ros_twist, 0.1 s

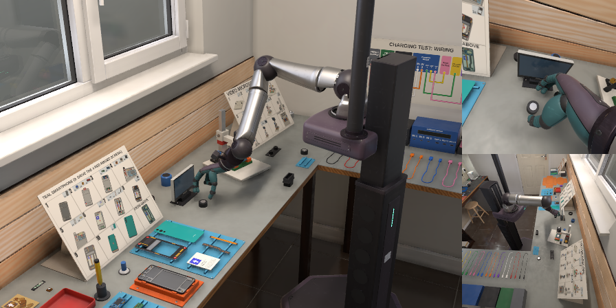R 431 381 54, 0 38 -92, 100 -1 0, 60, tips 15 9 124, 24 84 125, 6 84 125, -10 41 66, -22 39 60. Base. Camera -903 1639 1053, 62 -66 -42, -73 -68 -1

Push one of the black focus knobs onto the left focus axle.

twist: {linear: {x: -0.001, y: 0.007, z: -0.007}, angular: {x: 0.00, y: 0.00, z: 0.00}}
gripper: {position: 0.061}
thumb: {thumb_x: 0.000, thumb_y: 0.000, thumb_z: 0.000}
index: {index_x: 0.000, index_y: 0.000, index_z: 0.000}
middle: {middle_x: 0.000, middle_y: 0.000, middle_z: 0.000}
ring: {ring_x: 0.000, ring_y: 0.000, ring_z: 0.000}
little: {little_x: 0.000, little_y: 0.000, little_z: 0.000}
cmd_vel: {linear: {x: 0.000, y: 0.000}, angular: {z: 0.00}}
